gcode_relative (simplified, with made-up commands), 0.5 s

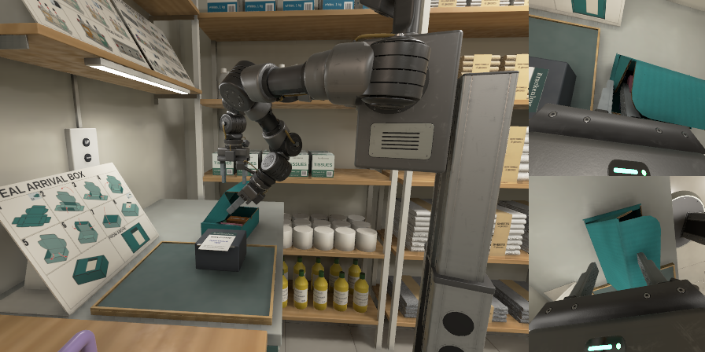R 582 -66 190, 0 0 -100, -99 -17 0, 70. L 521 55 121, 70 12 -71, 21 -98 4, 14. Base. Camera 68 820 396, 40 -90 -18, -91 -40 1

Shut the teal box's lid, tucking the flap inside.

T1 G91 G1 X0.0 Y0.0 Z0.0 A0.0 B0.0 C0.0 S69.9
T2 G91 G1 X-30.1 Y40.1 Z17.4 A-5.2 B12.4 C-3.0 S20.1
